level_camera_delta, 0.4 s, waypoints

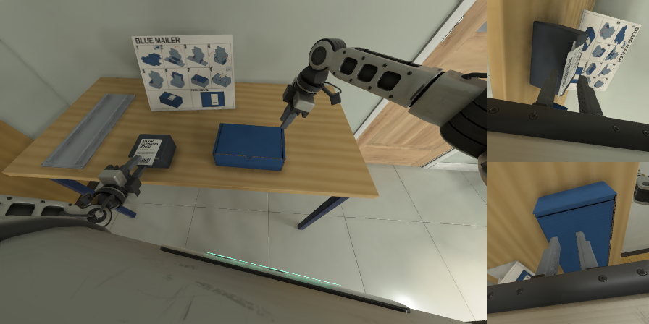R 136 372 412, -26 97 3, -9 0 -100, 26. L -345 449 295, 3 31 95, 0 -95 31, 30. Base. Head 12 56. Camera 533, 0 83 56, 100 0 0

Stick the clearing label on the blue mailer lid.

R500500500 L500500504500500500470 B500500500
